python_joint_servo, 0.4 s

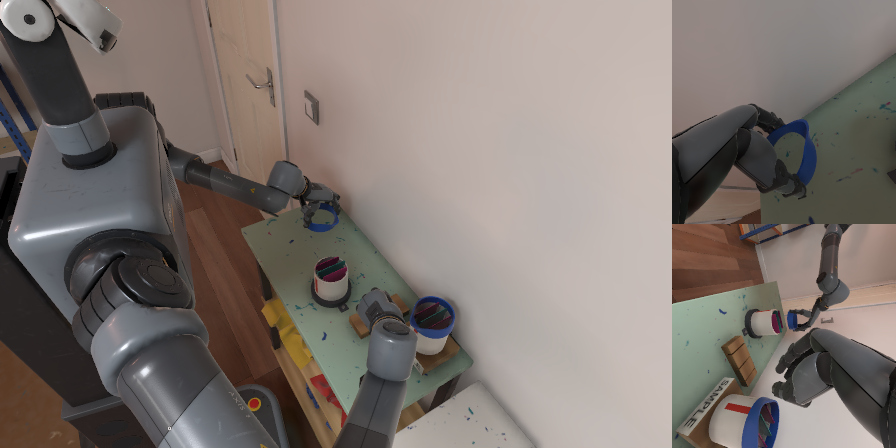R joints 43 80 -83 113 -26 15 30, 479 -126 192, 60 23 -76, -31 95 5, 12, tips 17 32 123, 25 61 124, 6 61 125, -13 40 67. L joints -7 48 -32 120 -2 -71 65, 459 292 112, -3 9 -100, -95 -32 0, 86, tips 17 0 125, 29 -101 125, 6 -104 124, -17 -97 122. Torso joints 815. Camera 209 -550 951, 24 67 -70, 95 -32 1
right.servo_j([0.757, 1.395, -1.449, 1.981, -0.456, 0.254, 0.527])
right.gripper.move(0.012)
right.move_thumb(0.017, 0.032, 0.123)
right.move_index(0.025, 0.061, 0.124)
right.move_middle(0.006, 0.061, 0.125)
right.move_ring(-0.013, 0.040, 0.067)
left.servo_j([-0.129, 0.839, -0.562, 2.087, -0.030, -1.239, 1.142])
left.gripper.move(0.086)
left.move_thumb(0.017, 0.000, 0.125)
left.move_index(0.029, -0.101, 0.125)
left.move_middle(0.006, -0.104, 0.124)
left.move_ring(-0.017, -0.097, 0.122)
torso.move(0.815)

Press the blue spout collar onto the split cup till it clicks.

right.servo_j([0.759, 1.396, -1.449, 1.982, -0.457, 0.254, 0.528])
right.move_index(0.025, 0.062, 0.125)
right.move_ring(-0.013, 0.040, 0.066)
left.servo_j([-0.141, 1.003, -0.544, 2.188, 0.137, -1.072, 0.933])
left.gripper.move(0.072)
left.move_thumb(0.020, -0.040, 0.121)
left.move_index(0.028, -0.079, 0.128)
left.move_middle(0.006, -0.088, 0.125)
left.move_ring(-0.017, -0.093, 0.122)
